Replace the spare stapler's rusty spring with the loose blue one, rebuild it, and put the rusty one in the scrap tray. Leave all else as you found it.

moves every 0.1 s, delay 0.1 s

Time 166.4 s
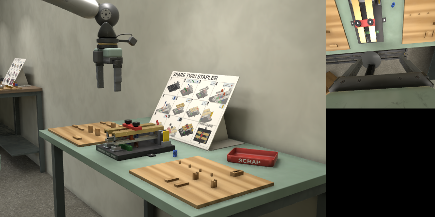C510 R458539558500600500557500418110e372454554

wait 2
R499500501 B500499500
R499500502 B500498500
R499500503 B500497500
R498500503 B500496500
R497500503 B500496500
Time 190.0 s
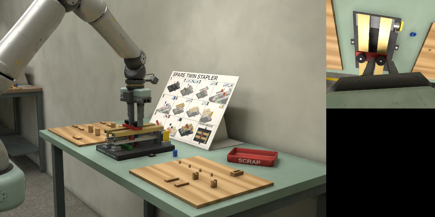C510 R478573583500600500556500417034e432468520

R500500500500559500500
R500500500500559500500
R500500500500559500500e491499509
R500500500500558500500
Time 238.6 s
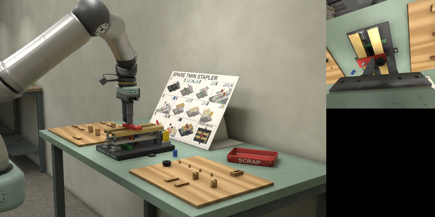C510 R470573594500600500464500593034e455486509

R500499500500558500500
R500500500500558500500
R500500500500559500500
R500500500500559500500e486489509
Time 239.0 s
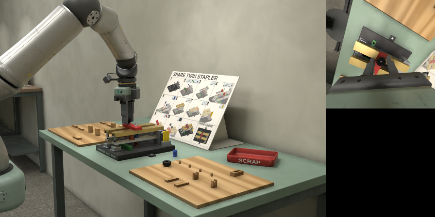C510 R470573594500600500549500587034e448479514

R500500500500559500500
R501500500500559500500
R500499501500558500500
R500499500500559500500
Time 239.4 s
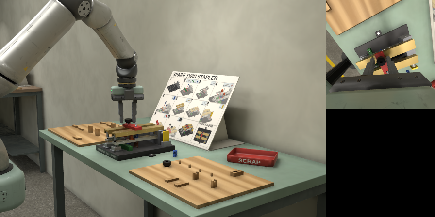C510 R470573594500600500600500505034e439474519

R500500500500559500500
R499500500500557500500e488495508
R500500500500546500500
R500500499500533500466
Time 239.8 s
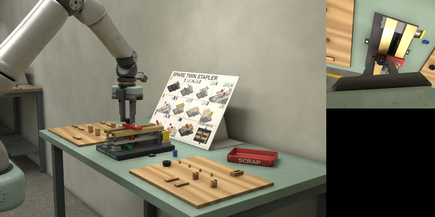C510 R470573594500600500576500436034e435471523

R500500500500518500500
hold
hold
R500500500500497500500
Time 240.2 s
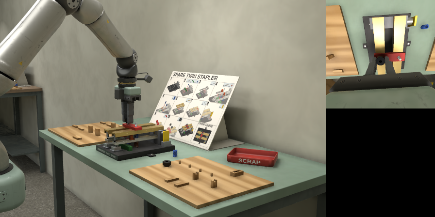C510 R470573594500600500560500420024e433471524

R500500500500487500500
R500500500500474500500
R500500500500459500500
R499500501500447500500
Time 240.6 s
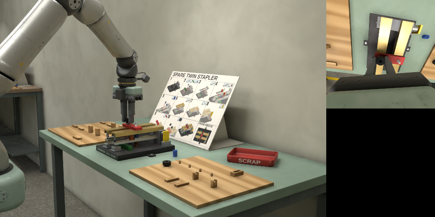C510 R470573594500600500585500448024e435471522

R499500501500442500500e516507489
R499500501500441500500
R499500501500441500500
R498500501500441500500
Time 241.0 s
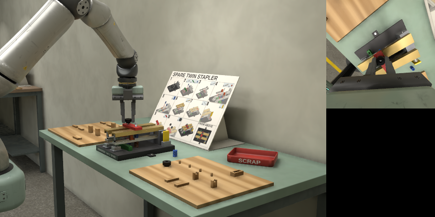C510 R470573594500600500594500533024e442475518

R498500501500441500500
R498500501500441501500e518513488
R497500500500441501500
R497500500500441501500
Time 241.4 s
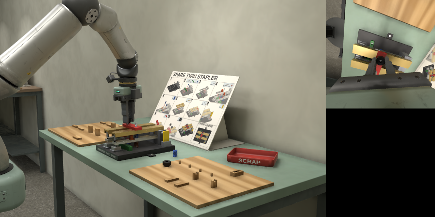C510 R470573594500600500543500590024e447478514

R497499500499441501500e517516490
R497499500500443501500
R497499499500453501500
R497498499500466501500
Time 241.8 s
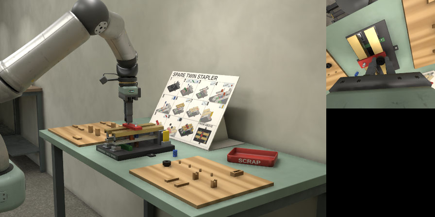C510 R470572594501600500460500592024e454485510

R497499499499482501500
hold
hold
R497493499
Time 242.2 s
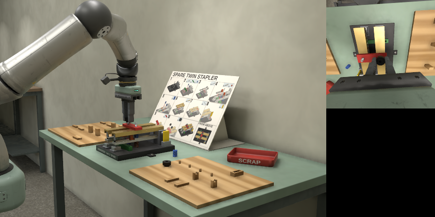C510 R470572594501600500440500580024e456487509

R498485499
R499479496500503500500
R504478492500508500500
R511486482500518500500e495490485
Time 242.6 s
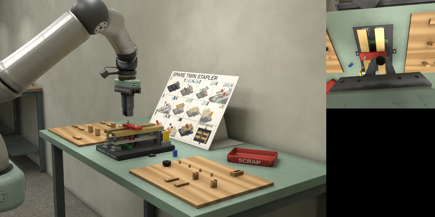C510 R470565593500600500442500582024e454484508

R517497472500528500500
R522508464500536500500
R525513460500541500500
R526516457500543500500
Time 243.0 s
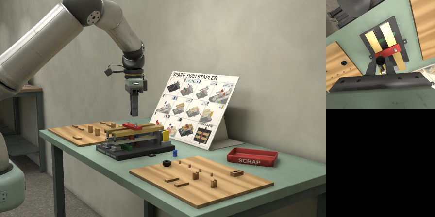C510 R478565580500600500484500599024e452479500

R526516456500543500500
R527516456500543500500
R527516457500543500500
R526516457499543500500e498498487
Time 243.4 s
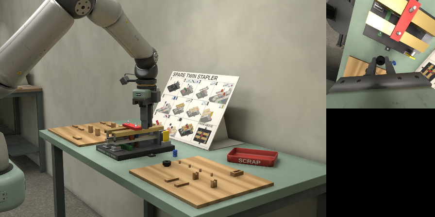C510 R492573559500600500556500583024e448475490

R526515457499543500500
R527516456500544500500
R526515457500543500500
R525515458500542500500
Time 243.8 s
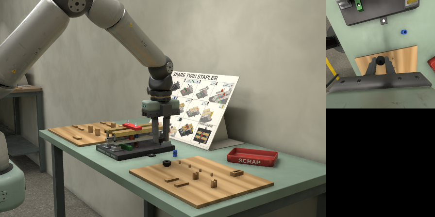C510 R503580540500600500595500531024e448475486

R524516460500540500500
R519518469500531499500
R512520480499520499500
R506520492499509500500
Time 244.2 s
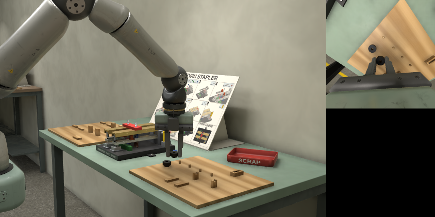C510 R511588526500600500599500484024e450478484

R502519498
R500514500
R499509500
R500504500
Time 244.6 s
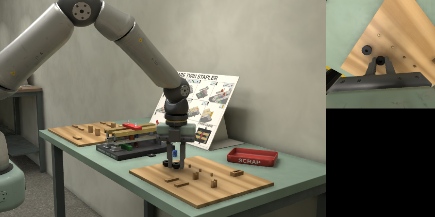C510 R512595525500600500598500482024e453481485

hold
hold
R500500501500500500514
hold
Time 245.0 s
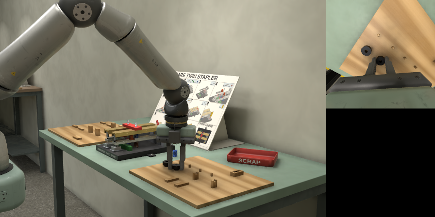C510 R512595525500600500598500482025e453481485

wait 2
R500499500
R499494500500501500500e498498496
R499488502500503500503
R496482507500508500500
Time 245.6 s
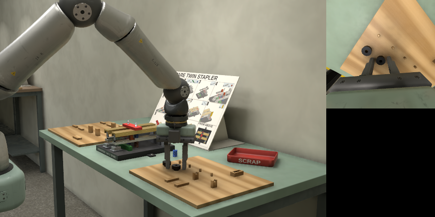C510 R512593526500600500598500481040e452480484

R491478514500515500500
R484479526500527500500
R479482536500538500500
R476484542500544500500
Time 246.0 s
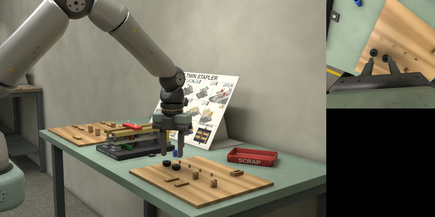C510 R507585534500600500587500451041e446473493

R475485542500545500500
R475485542500545500500
R475485542500545500500
R474485542500545500500e482493525
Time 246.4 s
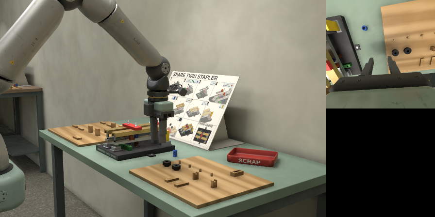C510 R497579551500600500544500410041e439469504

R475485542500545500500
R475484542501546500500
R475484543501546500500
R475485542500545500500
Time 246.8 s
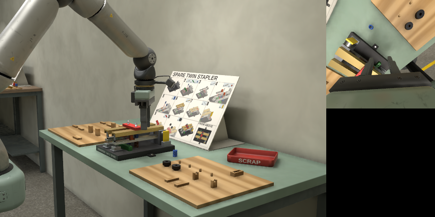C510 R486572569500600500477500403041e431466515

R476487540500542500500
R482494531500533500500
R488503520500523500500
R494511511500513500500
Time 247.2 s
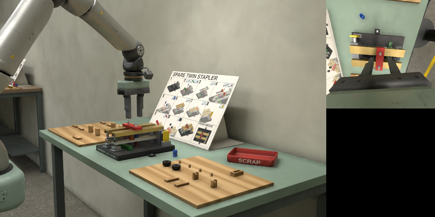C510 R476567586500600500426500433041e424466525

R497513505501505500500
R499510501
R500505500500500500500
hold
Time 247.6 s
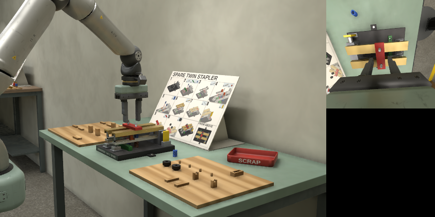C510 R474571589500600500418500443041e424467528

hold
hold
R500506499
R500512499
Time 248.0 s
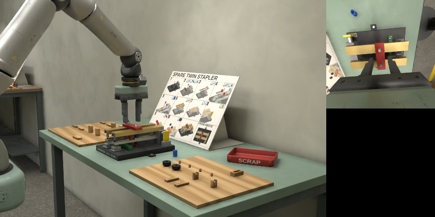C510 R474572589500600500418500443041e424468528

R500514499
R500513500
R500508500
hold
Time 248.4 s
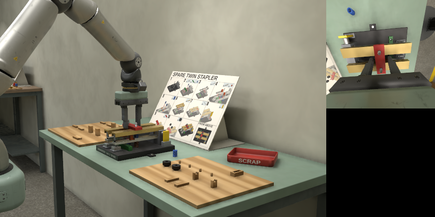C510 R474577588500600500418500443041e426469530

hold
R500500500500500500460
hold
hold
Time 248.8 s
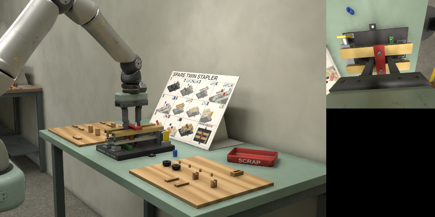C510 R474578588500600500418500443027e426469530

hold
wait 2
R500493499
R500485499e498495493
R499479500
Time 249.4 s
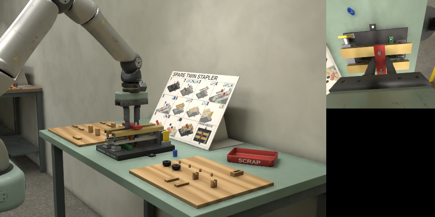C510 R474576588500600500418500443027e426469530

R500478499
R502479493
R507483484
R512494470
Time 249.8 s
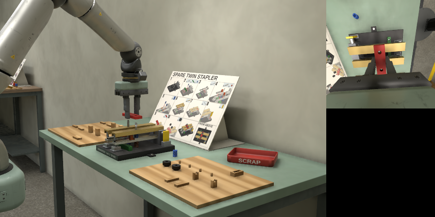C510 R475566585500600500418500443027e423465524

R517505459
R519510453
R520511452
R520511452
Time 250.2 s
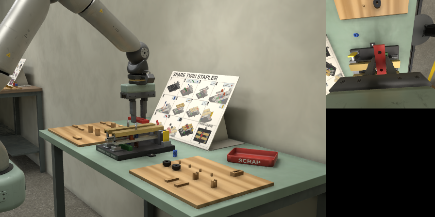C510 R482569568500600500418500443027e424463518

R520511452
R519511452
R519511452e510501481
R520511453
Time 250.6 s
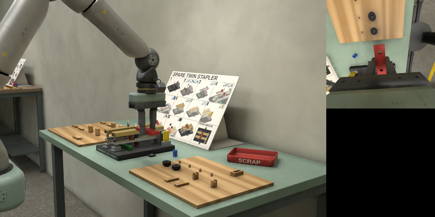C510 R492574544500600500418500443027e428463509

R520511452
R520511452
R519511452
R519510453
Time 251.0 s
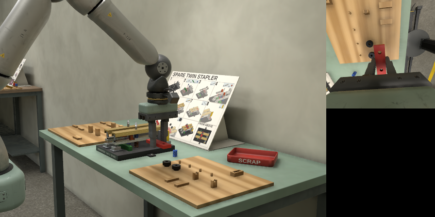C510 R501579523500600500418500442027e433464502

R520511452
R519511453
R518511457
R513514468
